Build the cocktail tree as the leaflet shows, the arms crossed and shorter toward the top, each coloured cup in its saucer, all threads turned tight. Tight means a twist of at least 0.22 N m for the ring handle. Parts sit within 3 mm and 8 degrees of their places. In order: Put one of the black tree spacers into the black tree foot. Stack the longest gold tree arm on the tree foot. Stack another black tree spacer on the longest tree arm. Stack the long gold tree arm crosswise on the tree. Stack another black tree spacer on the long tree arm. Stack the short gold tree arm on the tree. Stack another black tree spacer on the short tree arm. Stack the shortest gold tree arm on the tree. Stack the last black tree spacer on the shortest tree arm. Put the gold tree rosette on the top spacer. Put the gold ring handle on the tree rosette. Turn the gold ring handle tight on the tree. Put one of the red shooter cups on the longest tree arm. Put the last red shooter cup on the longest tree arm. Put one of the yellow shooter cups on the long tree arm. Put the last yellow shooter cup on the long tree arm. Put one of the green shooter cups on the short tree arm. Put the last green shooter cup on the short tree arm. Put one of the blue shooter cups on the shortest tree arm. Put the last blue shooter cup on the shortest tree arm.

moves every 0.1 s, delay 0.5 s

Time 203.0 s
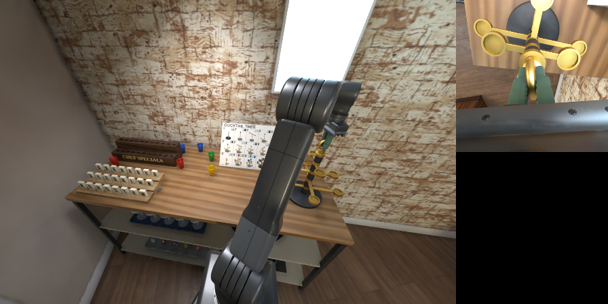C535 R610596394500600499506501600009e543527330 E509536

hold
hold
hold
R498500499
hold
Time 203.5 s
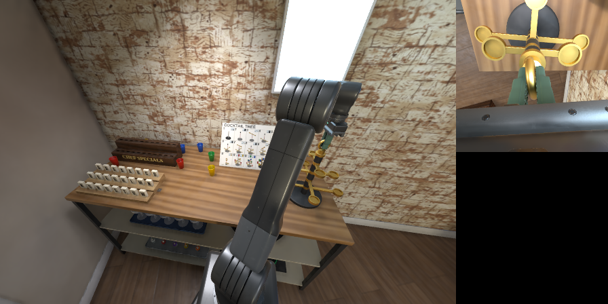C535 R610596394500600499510501600010e543527330 E509536

hold
hold
hold
hold
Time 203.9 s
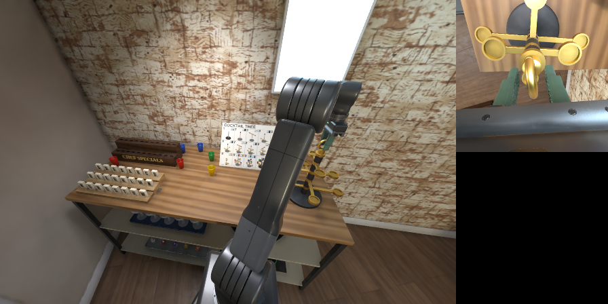C535 R610596394500600499511501599034e543527330 E509536

R498499498
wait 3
R499492499
R499485499
R499475499
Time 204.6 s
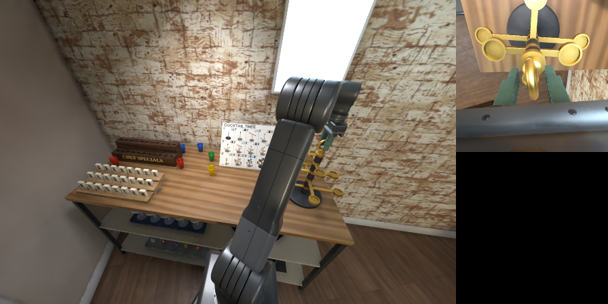C535 R610596393500600499511501599034e543527330 E509536

R497470499500500499531
R493474500500498499500
R487484500500495499500
R477496502500491499500
R467506502500487499500
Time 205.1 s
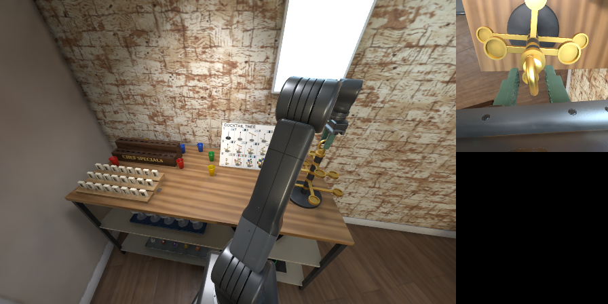C535 R610592393500600499511501599034e543527330 E509536

R458513503500484498500
R453517504501482498500
R451518504501481498500
R451518504501481498500
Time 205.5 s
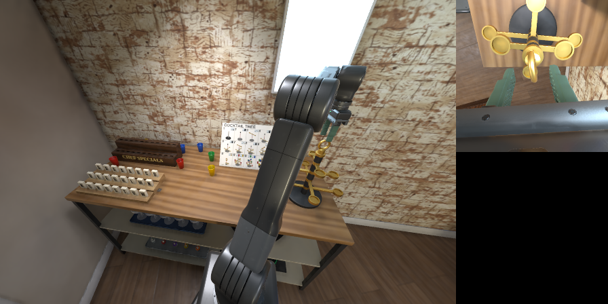C535 R605583394501600499504501600065e539525328 E509536

R451518504501481497500
R451518504501481498500
R451518505501480498500
R452518505501480498500
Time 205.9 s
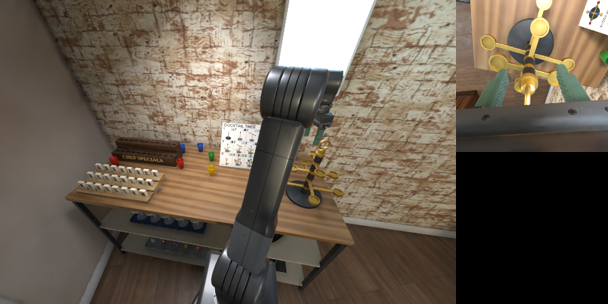C535 R589589396504600500481500598065e529520322 E509536

R451518505502481498500
R451518505502481499500
R452518505502481499500
R452518506502481499500
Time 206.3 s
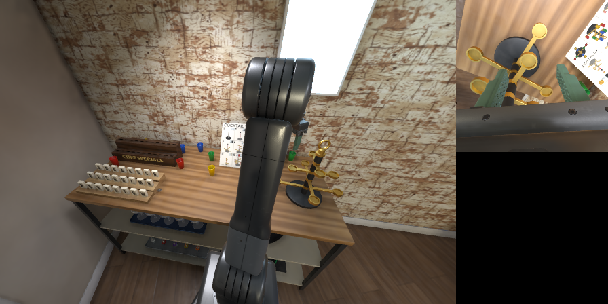C535 R568598398507600503454501589065e520517316 E509536

R452518508502481499500
R452518510502481499500
R453518512502481499500
R454517513502480500500
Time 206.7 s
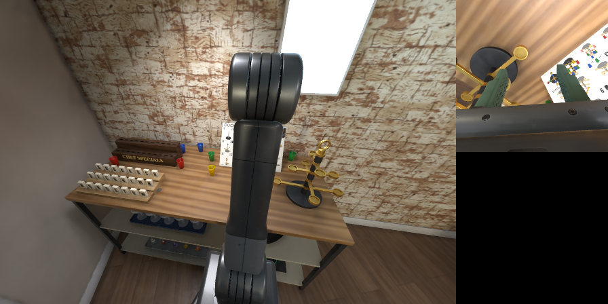C535 R544607401509599508428501569065e514516314 E509536

R454517515503480500500
R454517516503481500500
R454518517503481500500
R454517518503481500500
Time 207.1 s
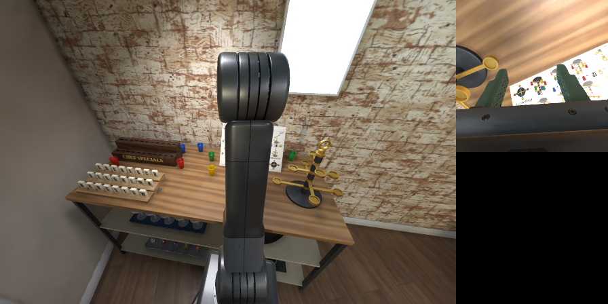C535 R524615406508599513411501546065e509516315 E509536

R455517519502481500500
R455517520502481501500
R455517522503480501500
R456516522503480501500
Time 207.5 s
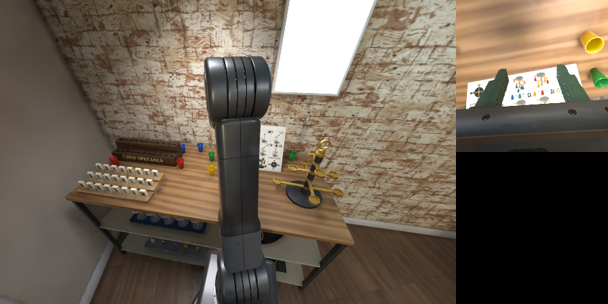C535 R504623413504598519402501519065e503518322 E509536

R456516522503481501500
R456516522503481501500
R455516522503481501500
R456516523503481502500
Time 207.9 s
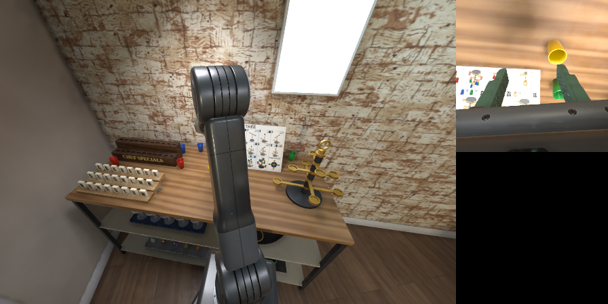C535 R484630422498597522401501490065e496523331 E509536

R456517522502481502500
R456516522502481502500
R455516522502480502500
R456516522503480502500
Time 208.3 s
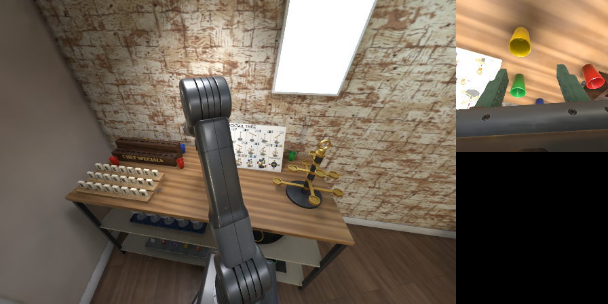C535 R465638431491597524408501462065e487531341 E509536

R456516521502481502500
R457515521502481503500
R461514519502483503500
R467512516502485502500
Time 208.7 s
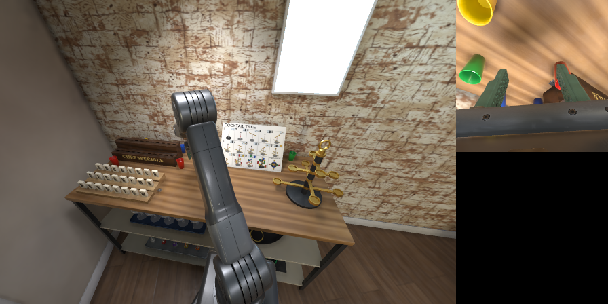C535 R445645442482596523422501437065e478541351 E509536

R476508511501490501500
R486504506501494501500
R494501502
R499499500500499501500
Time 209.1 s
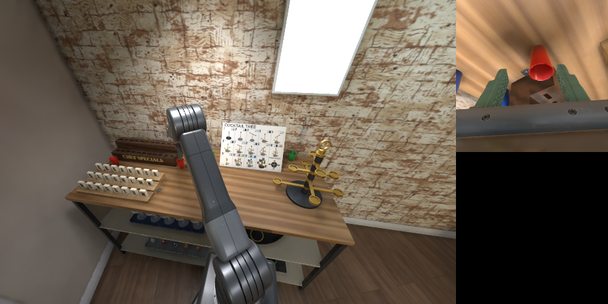C535 R429652450474595520441500420065e469555360 E509536

hold
hold
hold
hold
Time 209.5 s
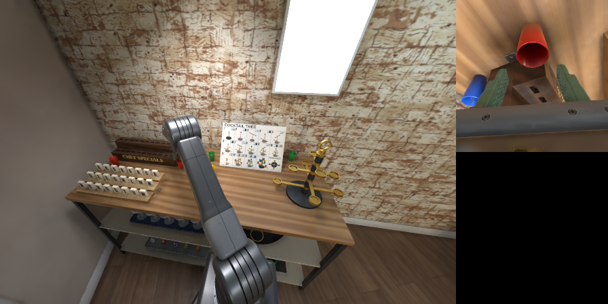C535 R420655454470594517452501412065e466562364 E509536

R502499499
R503499500
hold
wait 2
R502503496
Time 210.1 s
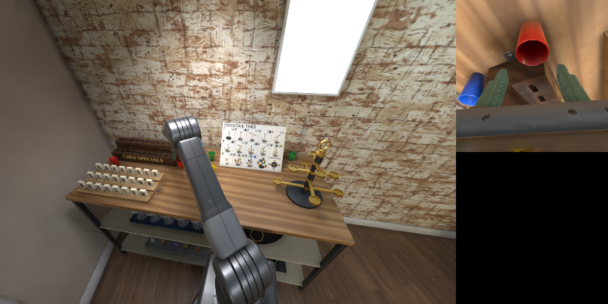C535 R420655454470594517452500412065e466562364 E509536

R504509494500500500493
R503516494
R502521496
R501519498
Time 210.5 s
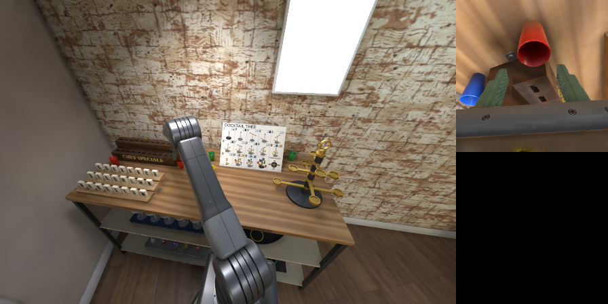C535 R420655455470594517452500412065e466562364 E509536

R501514498
hold
R501501499
hold
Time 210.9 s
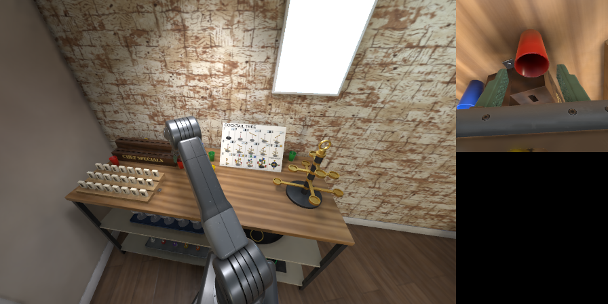C535 R421663453470594516452500412058e466563365 E509536

R501499499500500500483
hold
hold
hold
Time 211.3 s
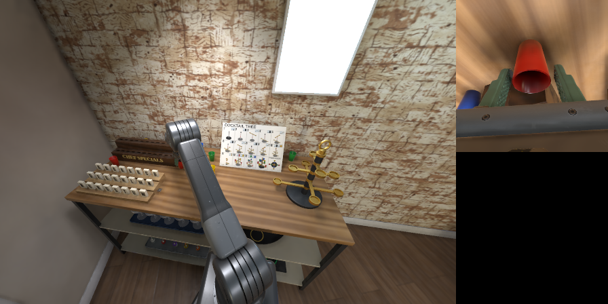C535 R421666453470594517452500412058e465565366 E509536

hold
hold
hold
hold
R501493499
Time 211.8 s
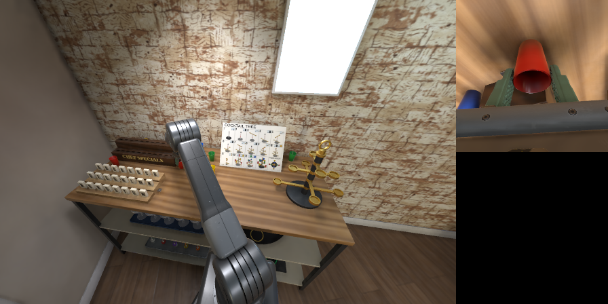C535 R421666453470594516452500412046e465565366 E509536

R503486498
R510481492
R519480486
R531481478
R540483471
R544485467500499500500
R545485467
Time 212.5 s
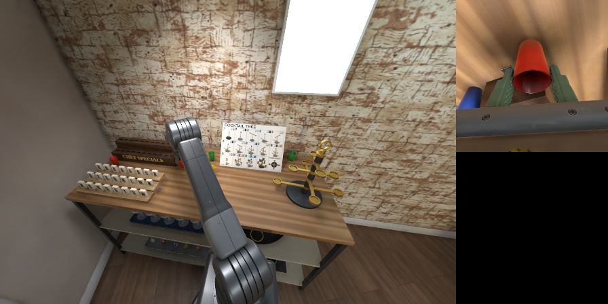C535 R423662451470594517452500412046e467561364 E509536

R545486467
R546486466
R546486466499499500500
R546486467
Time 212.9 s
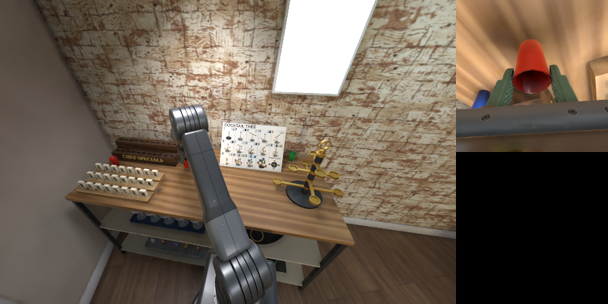C535 R438655441469594517453500412046e476547356 E509536

R546487468500498499500
R546488468500498499500
R547488467500498500500
R547488468500498500500
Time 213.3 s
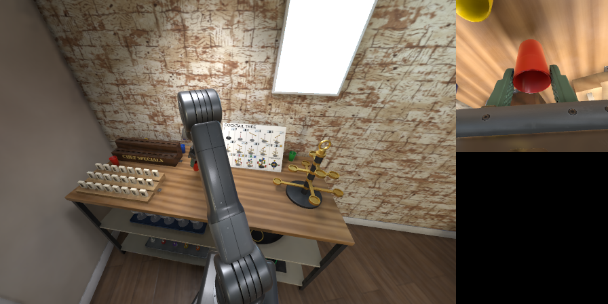C535 R457649426469594516453500412046e487534346 E509536

R547488468
R547489468499498500500
R547489468499497500500
R547490469500497499500
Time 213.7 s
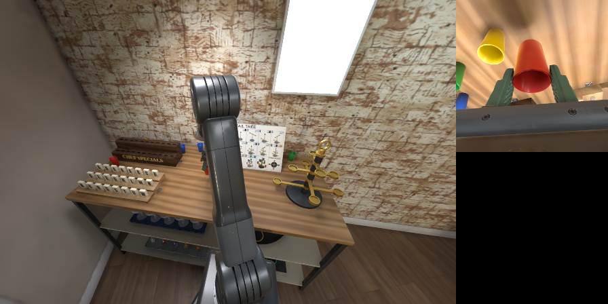C535 R477644413469594516456500410046e498525335 E509536

R547490469500498499500
R547490469500497500500
R548491469499497500500
R548491469499497499500
